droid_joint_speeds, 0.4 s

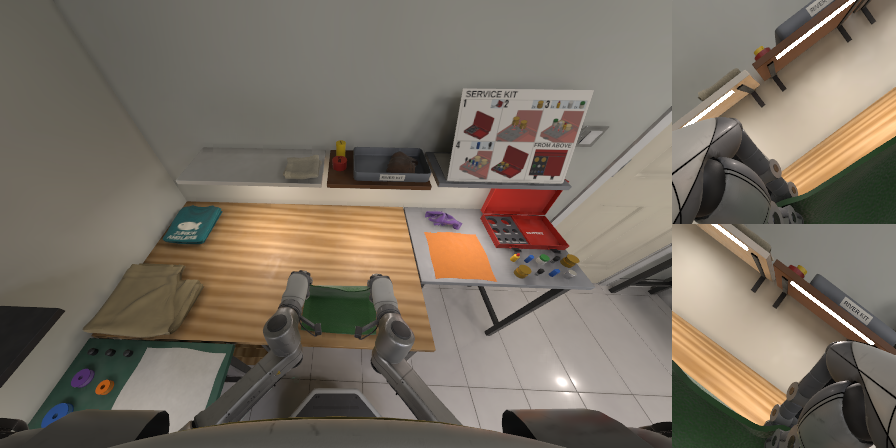R joints -14 15 -38 102 -60 -37 73, 484 -125 132, 52 1 -86, 86 1 52, 0, tips 17 42 134, 25 53 135, 8 55 137, -11 51 132. L joints -8 18 -44 100 -57 -39 75, 497 98 132, 52 -5 -85, -85 9 -52, 0, tips 17 -42 135, 25 -52 135, 6 -53 136, -11 -51 131. Torso joints 930. Base. Head 0 48. Camera 131 0 847, 67 0 -74, 0 -100 0

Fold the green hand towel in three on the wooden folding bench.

[0.05, -0.03, 0.02, -0.10, 0.03, 0.01, 0.01, 1.00, 0.000, 0.000, 0.000, 0.000, 0.000, 0.000, 0.000, 0.000, 0.000, 0.000, 0.000, 0.000, 0.04, -0.03, 0.02, -0.11, 0.00, 0.05, 0.03, 1.00, 0.000, 0.000, 0.000, 0.000, 0.000, 0.000, 0.000, 0.000, 0.000, 0.000, 0.000, 0.000, 0.000, 0.000, 0.000, 0.000, 0.00, 0.00]
